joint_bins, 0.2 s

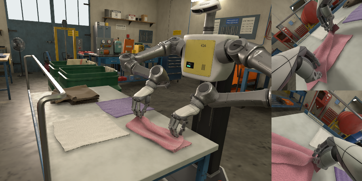R joints 68 28 -86 115 31 -91 106, 567 44 872, 0 0 -100, 100 -1 0, 0, tips 18 49 132, 27 63 136, 7 63 135, -11 56 131. L joints 36 70 -80 136 3 -61 85, 484 225 832, 8 -2 -100, -97 23 -8, 18, tips 16 -33 134, 25 -67 135, 7 -67 135, -11 -68 131. Torso joints 720. Base. Camera 1075 747 1236, -53 -80 -26, -84 54 4

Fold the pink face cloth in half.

128 128 128 128 128 128 128 0 128 128 128 128 128 128 128 128 128 128 128 128 127 128 128 129 127 128 128 49 128 129 128 128 127 128 128 127 128 128 127 128 128 128 128 128
